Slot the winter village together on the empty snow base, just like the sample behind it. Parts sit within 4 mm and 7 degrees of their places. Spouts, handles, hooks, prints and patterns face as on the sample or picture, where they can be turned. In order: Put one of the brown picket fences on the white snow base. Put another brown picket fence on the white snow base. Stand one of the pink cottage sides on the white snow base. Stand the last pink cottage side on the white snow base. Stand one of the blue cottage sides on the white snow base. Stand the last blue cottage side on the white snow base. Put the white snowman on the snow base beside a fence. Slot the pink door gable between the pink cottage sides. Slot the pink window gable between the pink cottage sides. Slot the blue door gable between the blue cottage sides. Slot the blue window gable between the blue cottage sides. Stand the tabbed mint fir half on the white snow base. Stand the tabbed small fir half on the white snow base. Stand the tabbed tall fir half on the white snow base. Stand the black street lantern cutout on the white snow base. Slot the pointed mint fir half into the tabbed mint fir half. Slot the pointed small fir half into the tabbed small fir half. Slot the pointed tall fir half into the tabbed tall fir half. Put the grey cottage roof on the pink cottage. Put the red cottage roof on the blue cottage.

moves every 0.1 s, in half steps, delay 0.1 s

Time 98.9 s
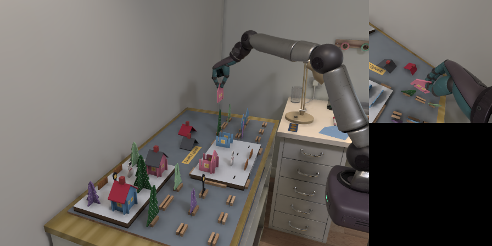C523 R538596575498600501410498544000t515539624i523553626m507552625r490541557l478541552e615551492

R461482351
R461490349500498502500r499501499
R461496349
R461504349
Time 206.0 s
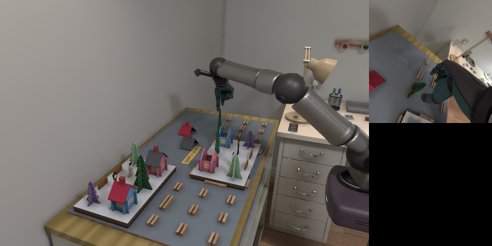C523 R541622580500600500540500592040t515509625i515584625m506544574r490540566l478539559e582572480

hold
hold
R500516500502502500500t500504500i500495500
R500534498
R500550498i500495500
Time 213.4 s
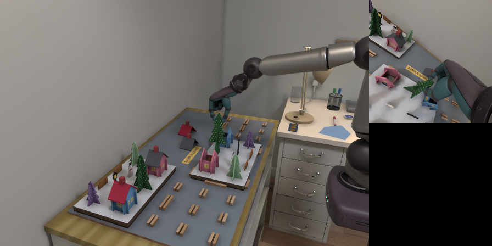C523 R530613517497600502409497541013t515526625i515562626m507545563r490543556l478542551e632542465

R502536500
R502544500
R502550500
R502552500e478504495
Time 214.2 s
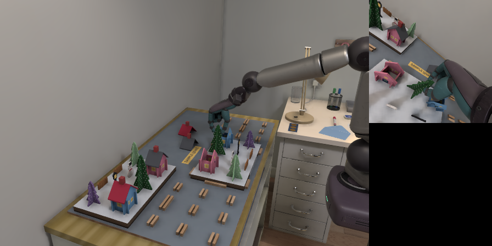C523 R530626517497600502409497541013t515526625i515562626m507545563r490543556l478542551e628542465

hold
hold
R502510500
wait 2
R502506500t500507499i501493498
R502504500t500501500i500500501
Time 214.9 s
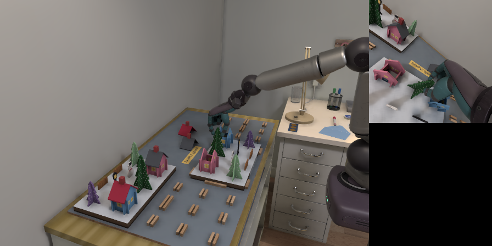C523 R529628517498600502409497542014t515525625i515562626m507545563r490543556l478542551e626543465

R502502500t500498500i500502500
R502498500t500496500i499504500
R502484500t501491499i500512498m500500502r500499502l500499501
R502466500t501490499i500514498m500501504r500497503l501497503
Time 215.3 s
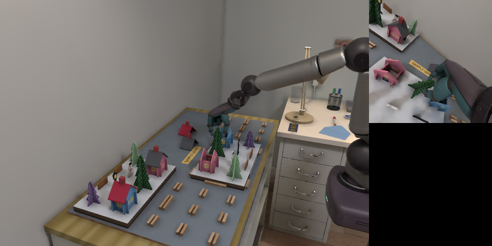C523 R530629517499600502409498541019t514521625i515566626m507545563r490543556l478542551e626543465

R502442502t500497500i500508499m500499504r500498506l500499504
R500424506t500502500i500501500m499500506r500499504l500499503
R485412522t500504500m499500505r500500503l500501504
R467410543498502500500t500503500m500500505r500500502l501499504
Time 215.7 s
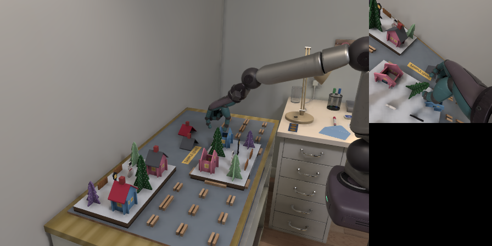C523 R529620518498600502409498541028t515517624i515576625m506545569r490540561l478540555e628542465

R444428568m500500502r500500502l501499504
R427452588m500500502r500500502
R417480599500502498500m500499501r500500502
R415504603r500500502
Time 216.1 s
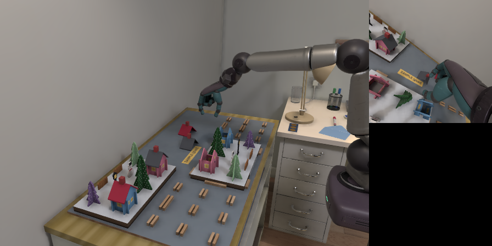C523 R520610528499600501409499542026t515519624i515575625m506545573r490540564l479539559e621544467

R419536598500502500500m500499501
R429566586
R444594568498502502500m500500501e418560549
R460610551
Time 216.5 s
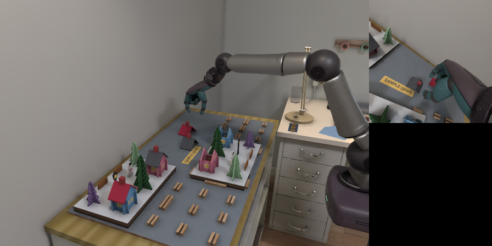C523 R508615542500600501410500543026t515519624i515575625m506543574r490540566l479539559e604553476

R475610533500504500500
R487602520
R496584510500504500500
R498564504
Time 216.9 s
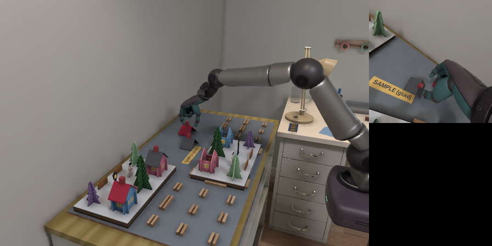C523 R503632548500600500410500544026t515519624i515575625m506544574r490540566l479539559e595560481

R502540502
R500520500
hold
R502502500
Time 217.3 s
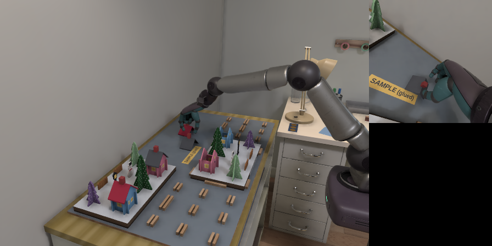C523 R503639548500600500411500545026t515519624i515575625m506544574r490540566l479539559e593562482

hold
hold
R502512498t500505500i500495500
R500522498
R500530496
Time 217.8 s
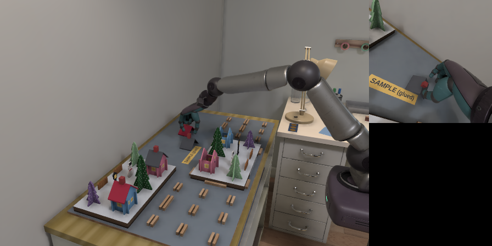C523 R503639548500600500411500545024t515520624i515574625m506544574r490540566l479539559e593562482

R500526498t500504500i500495500
Rt500504500
Rt500504500i500495500
Rt500504500i500495500
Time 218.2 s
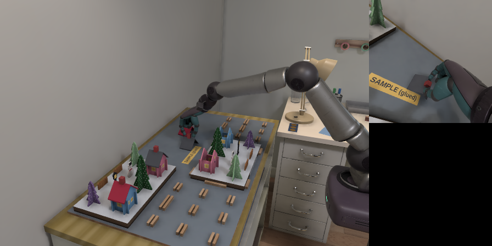C523 R503644548500600500411500545016t515525624i515568625m506544574r490540566l479539559e592563483

Rt500504500i500495500
Rt499504500i500495500
Rt500504500i501495500
Rt500504500i501495500
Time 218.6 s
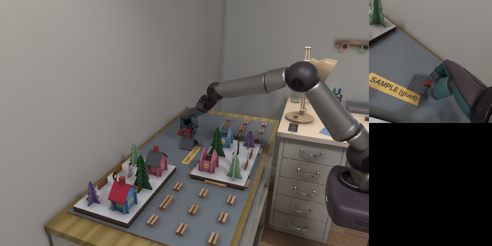C523 R503644548500600500411500545008t515530624i515562625m506544574r490540566l479539559e592563483

Rt500505500i501495500
Rt500501500i500498500
Rt500504498i500495498m500500499
Rt501507497i501493497m500500497r500500497l500500497
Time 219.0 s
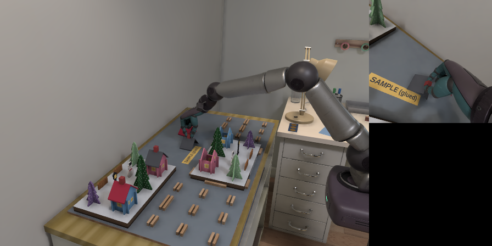C523 R503644548500600500411500545004t515533625i516559626m506544574r490540566l479539559e592563483

R502498500l501500497
R502484500t501508498i501493498m500500497r500500497
R504466498m500500497r500500497l501501497
R504438496m500500497
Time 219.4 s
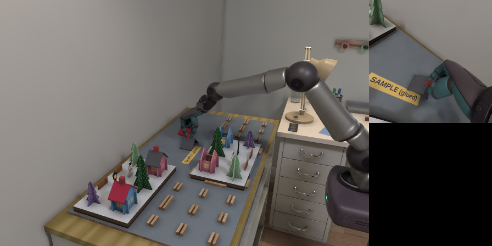C523 R503644548500600500411500545003t515533624i516558625m506544571r490540563l479539557e592563483

R504414494m500500497r500500497l500500498
R506388486m500500497r500501498l500501498
R509372476
R515364456m500500497r500501498
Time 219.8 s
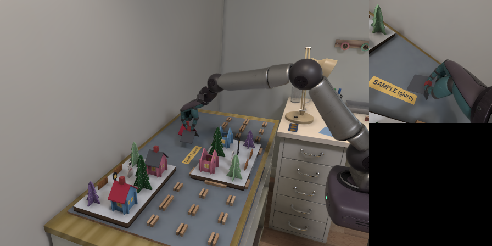C523 R503633547500600500411500545003t515533624i516558625m507544568r490540559l479540554e594561481

R522370437e544462449
R529388409
R535410389r499501499l500501499
R542440371
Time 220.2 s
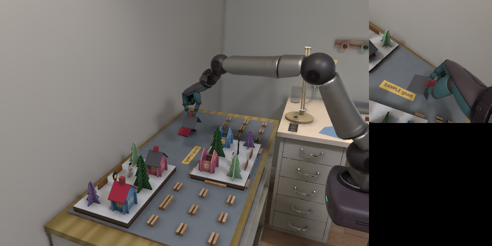C523 R505613538500600500411499545003t515533624i516558625m507544565r490541558l479541553e601555474

R544466363500500500500
R546490357
R544510357500500502500
R544534363
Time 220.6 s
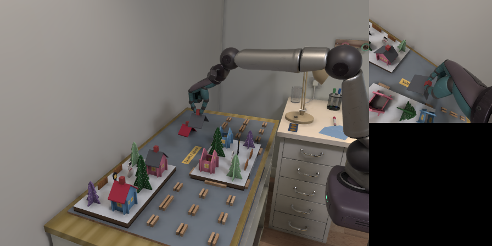C523 R511605518499600501411499545003t515533624i516558625m507544565r490542557l478542552e614547463

R540556375
R533576401
R524586429
R515580458
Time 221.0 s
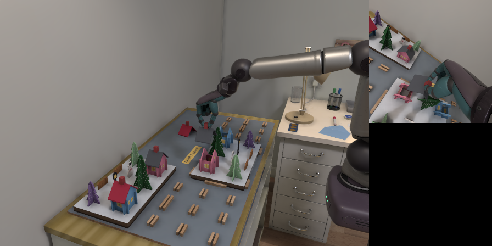C523 R517612498498600501411498545003t515533624i516558625m507544565r490542557l478542552e625544457

R511568480
R506544492
hold
hold
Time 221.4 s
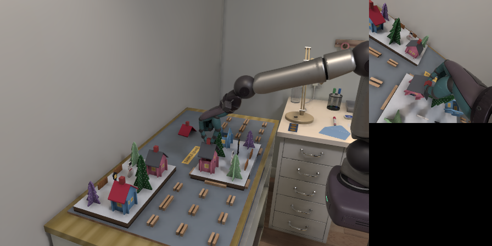C523 R519624492499600501411499545003t515533624i516558625m507544565r490542557l478542552e625544455

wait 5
R504496502
hold
hold
R504500500502496502500
R504504498504492504500
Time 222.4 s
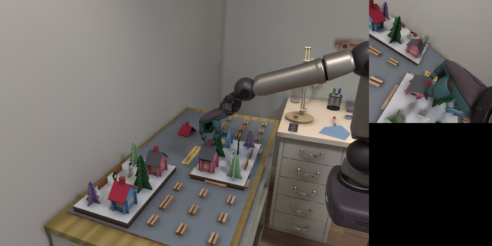C523 R519625492499600501411499545003t515533624i516558625m507544565r490542557l478542552e625544455

R504506498
R504510498502494502500
R504514500
R504516500
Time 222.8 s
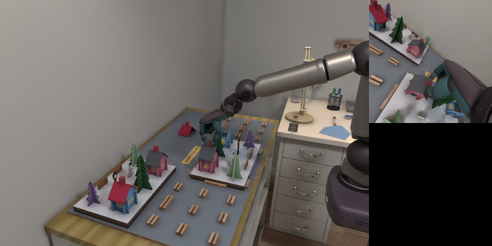C523 R519626492497600502409497542003t515533624i516558625m507544565r490542557l478542552e626544456

hold
hold
hold
hold
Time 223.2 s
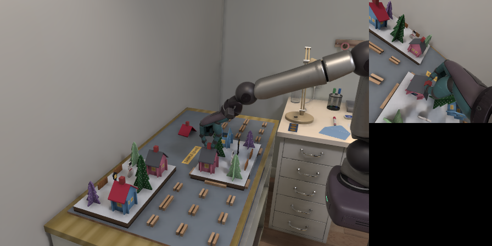C523 R519628492497600502409497541003t515533624i516558625m507544565r490542557l478542552e625544456

Rt500503499i501496499
Rt500499500i500499500
R502496500t500498500i500502500
R502494500t500496500i499504500
R502482500t500490500i499512499m500500502r500500502l500499502
R502468504t500487500i499515500m500501504r500498503l500498504
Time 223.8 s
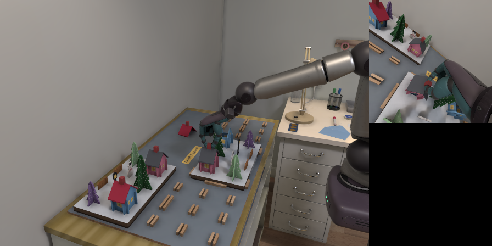C523 R519628492497600502409497542006t515531624i516560626m507544565r490542557l478542552e625544456

R499450520500502500500t500491500m500500504r500499506l500500503
R497440540500504500500l501499504
R490442574500506500500m500499505r500500504l501499504
R483450602498506500500m500499505e463510519
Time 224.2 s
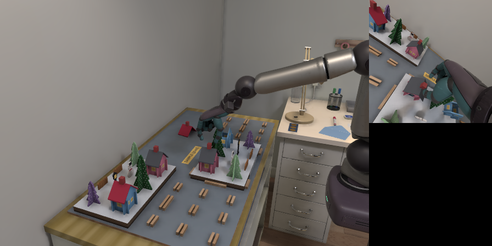C523 R519622494497600502409497542025t515520624i515574626m507544569r490540563l478541556e626543457

R478462623498506500500r500500502
R478474637498506500500
R478482643500506500500
R477488645500506500500
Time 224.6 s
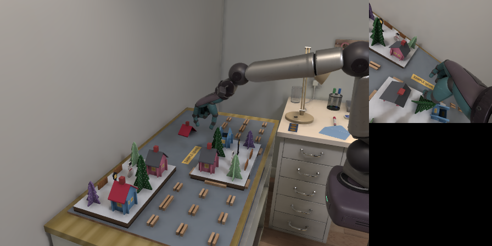C523 R515615511498600501411497545025t515519624i515575626m507543574r490540565l479539559e619545460

R475490645500506500500
R476494643500506500500
R475500645500506500500
R477504645500506500500
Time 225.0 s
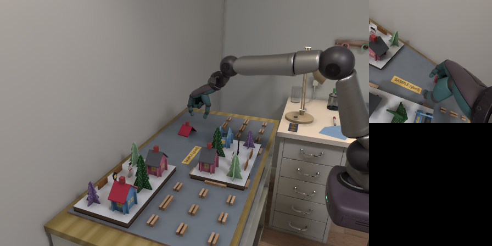C523 R511614533499600501412498548025t515519624i515575626m507543574r490540566l479539559e608550469

R478512643498506500500
R478518643498508500500
R478532639
R478544635500508500500
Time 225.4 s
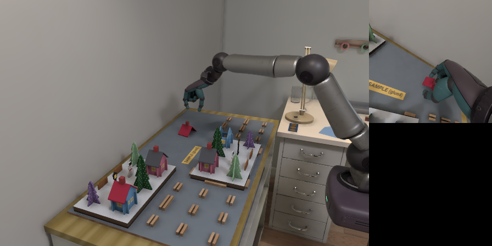C523 R507615555499600501414499551025t515519624i515575626m507543574r490540566l479539559e597559483

R480562623500506500500
R483576610500506500500
R487586584500506500500
R492588560500506500500
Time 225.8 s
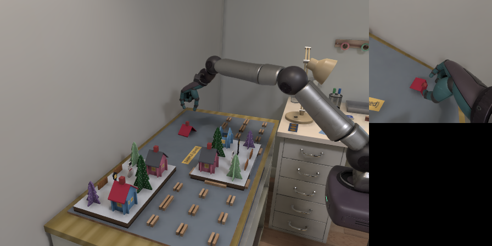C523 R503623575500600500416500554025t515519624i515575626m507543574r490540566l479539559e590572499

R495578534500508502500e477542519
R499562518
R500540506500506500500
hold
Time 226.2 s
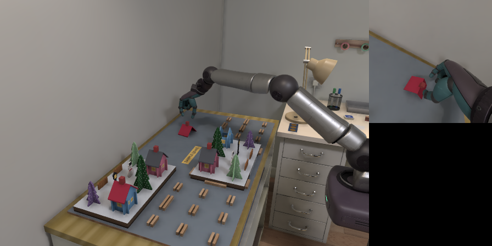C523 R502636583500600500418500557025t515519624i515575626m507543574r490540566l479539559e586580504

hold
hold
hold
hold
hold
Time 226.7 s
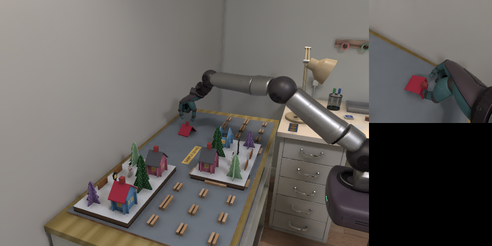C523 R502639583500600500419500558025t515519624i515575626m507543574r490540566l479539559e585581504

hold
R502500498
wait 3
R500510498t500504500i500494500
R500524496502500502500
R500530496t500504500i500494500
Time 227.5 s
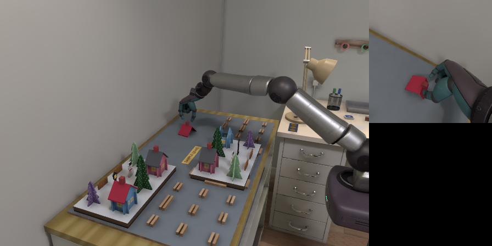C523 R502640583500600500419500558022t515521624i515572626m507543574r490540566l479539559e585581504

R500526496t500503500i500494500
R502516498t500503500i500494500
Rt500503500i501494500
Rt500504500i501494500
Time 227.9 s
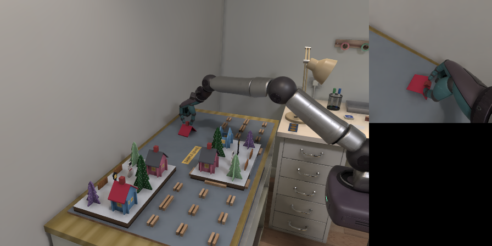C523 R502644582500600501419499558014t515525624i515565626m507543574r490540566l479539559e585581503

Ri501494500
Rt499504500i500494500
Rt499504500i500494500
Rt500504500i501494500
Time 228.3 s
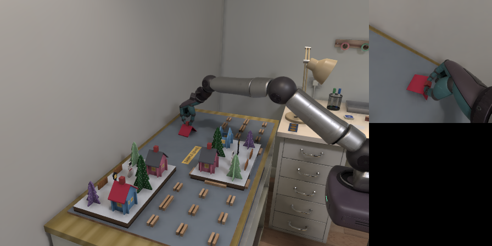C523 R502644582500600501419499558007t515529624i516558626m507543574r490540566l479539559e585581503

Rt501502500i501494499
Rt501504499i501494498
R502496498t501507498i501492497m500500497r500500497l500500498
R502484498l501500497
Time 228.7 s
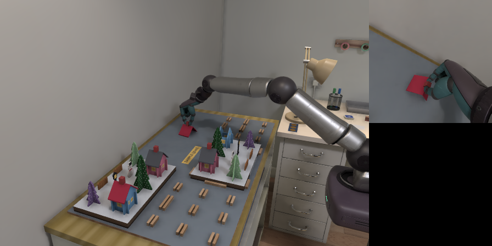C523 R502644582500600501419499558005t515530624i516555626m507543574r490540566l479539559e585581503

R504466498498500500500t500509498i501492498m500500497r500500497
R506440496498498500500m500500497r500500497l501501498
R510416494500496500500i501492497m500500497l500500498
R519392483500494500500t501508498i501491497m500500497r500500497l500500498
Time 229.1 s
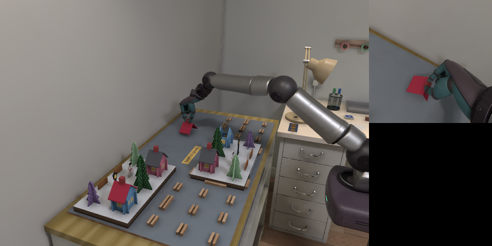C523 R502639582500600500418500558004t514531624i516555626m507543569r490540562l479540556e585580503

R531382469500494500500m500500497l500500498
R552384450500492500500
R570400430500492500500m500501498r500501498l500501498
R587424413500492500500e573394410
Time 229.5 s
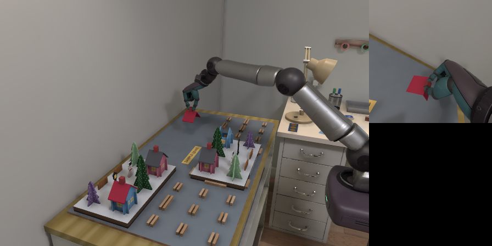C523 R507622577500600500416500555004t514531624i516555626m507543566r490540559l478540554e590572500

R597450401500492500500e585396403
R603474393500492500500m500500499r500502499e595404403
R605492391500492500500
R607506393500492500500
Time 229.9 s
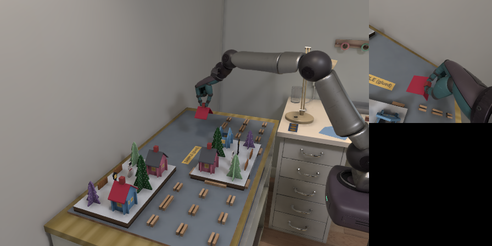C523 R521614562499600501414499552004t514531624i516555626m507544565r490542557l478541552e603556486

R603520397500492500500
R591534409500492500500
R574548424
R552552448500494500500
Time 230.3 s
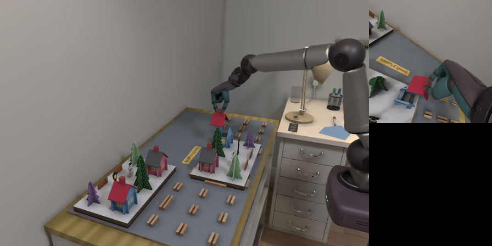C523 R536617547498600501412498548004t514531624i516555626m507544564r490542557l478541552e620545475

R531550469
R516536487498496500500
hold
hold
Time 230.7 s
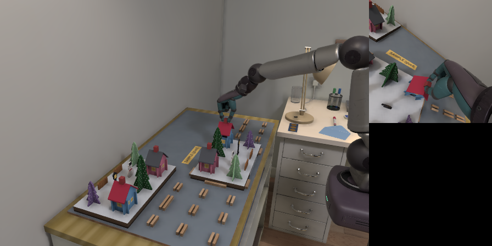C523 R541624542498600501411498546004t514531624i516555626m507544564r490542557l478541552e626543472

hold
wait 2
R500502500502500502500
R500506500504500504500
R500510500
